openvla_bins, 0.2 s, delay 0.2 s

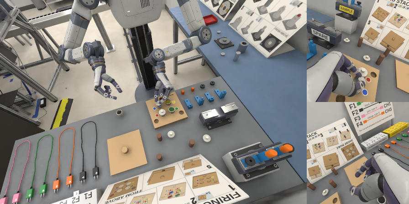R -161 -36 608, 78 60 20, -48 77 -41, 12, tips 15 28 125, 15 66 126, 7 43 74, -10 41 66, -21 39 60. L 28 -8 704, -34 91 25, -82 -41 39, 1, tips 15 -35 125, 16 -59 126, 7 -44 69, -10 -41 61, -21 -39 56. Base. Camera 665, -13 -53 -84

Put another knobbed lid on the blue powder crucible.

128 128 128 128 128 128 32 128 128 128 128 128 128 128 128 128 128 128 128 128 128 128 129 129 130 128 128 128 0 128 128 128 128 128 128 128 128 128 128 128 128 128 128 128 128 128 128
